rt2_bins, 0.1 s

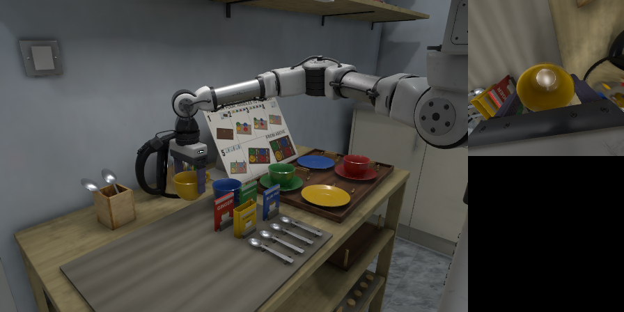R 721 308 107, 0 0 -100, 96 27 0, 90. Base. Camera -16 559 461, 83 -44 -34, -47 -88 -1

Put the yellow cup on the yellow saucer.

0 130 117 139 128 128 129 69 128 128 128
